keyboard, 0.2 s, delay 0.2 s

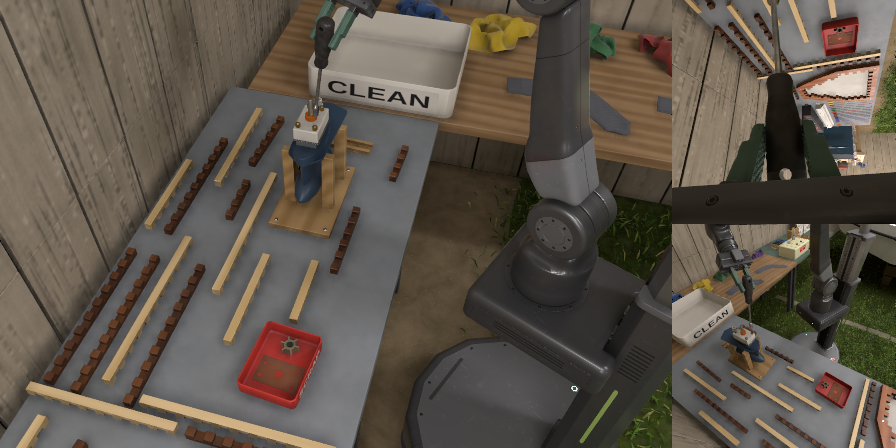R -18 641 1042, -48 66 -58, 83 12 -55, 32. Base. Camera 1115, 0 74 67, 100 0 0

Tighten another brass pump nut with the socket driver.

> d2 f8 x31
